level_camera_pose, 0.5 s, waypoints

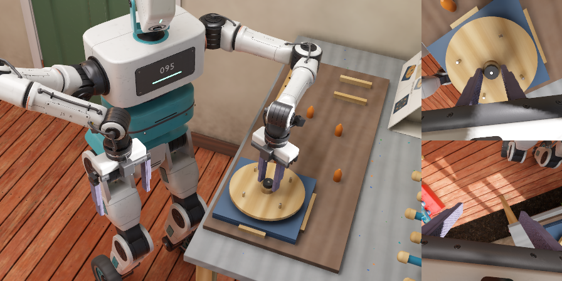R -187 1131 981, 0 100 0, 79 0 61, 128. L 214 1210 1124, -1 100 0, 73 1 -69, 42. Base. Camera 1312, 3 68 73, 100 -4 0
R453783495500600500579500561128 L554802531499600500573501431042 B500500500

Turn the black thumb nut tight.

L553802531499600500572501431020
